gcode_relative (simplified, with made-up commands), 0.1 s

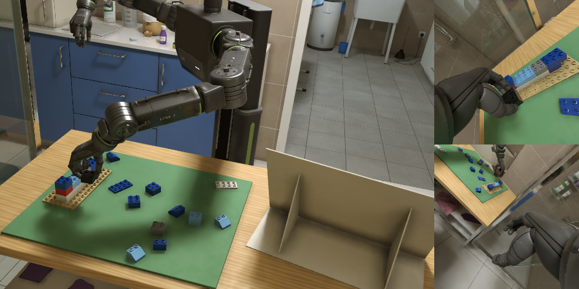R 439 -242 267, 0 0 -100, 61 79 0, 53, tips 13 6 104, 20 72 106, 6 72 105, -8 34 55, -18 33 50. L 612 378 100, -1 0 -100, -80 60 0, 26, tips 13 -18 104, 20 -57 106, 5 -57 105, -8 -34 48, -18 -34 44. Base. Camera 863 1365 742, -48 -74 -47, -86 50 9

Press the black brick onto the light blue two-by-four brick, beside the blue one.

T1 G91 G1 X0.0 Y-0.3 Z-0.1 A0.0 B0.0 C0.0 S53.2
T2 G91 G1 X5.7 Y-11.7 Z-3.9 A0.2 B-0.1 C-1.8 S11.2
